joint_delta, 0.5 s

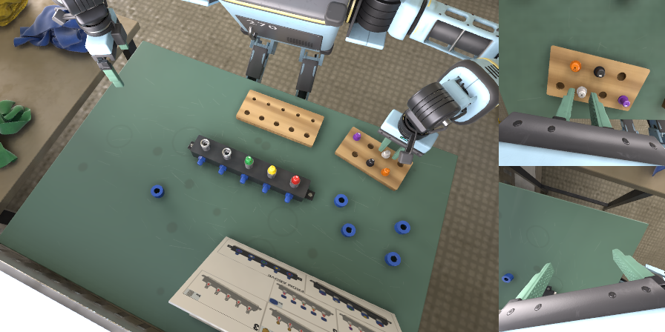R joints 156 68 -98 117 -69 104 -60, 421 -335 991, 0 0 -100, -93 -37 0, 110. L joints 130 82 -85 126 97 -99 27, 393 385 893, 0 0 -100, -31 -95 0, 28. Torso joints 304. Base. Camera 819 156 1628, -34 -13 -93, -32 95 -1

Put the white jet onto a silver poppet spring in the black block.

L486504493504486516499500 B500500500
